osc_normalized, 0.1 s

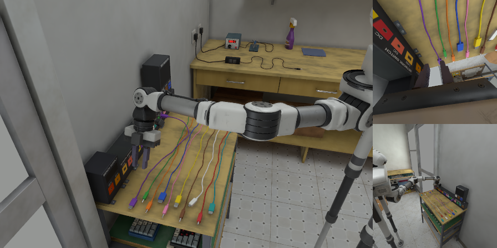R 883 232 99, 3 38 -92, -100 9 0, 26. Base. Camera 525 847 721, 25 -79 -56, -96 -29 -2

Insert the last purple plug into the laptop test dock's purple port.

[-0.005, 0.130, -0.036, -0.004, 0.000, 0.016, 0.52, 0.000, 0.000, 0.000]
